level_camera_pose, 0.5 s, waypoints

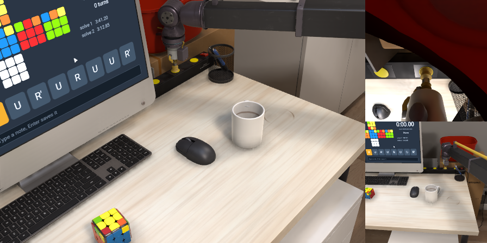R -53 663 1175, 0 100 0, 51 0 86, 0. Camera 698, -3 59 81, 100 5 0
R487666544500600500551500586000

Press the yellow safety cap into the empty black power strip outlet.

R487657544500600500551500586040
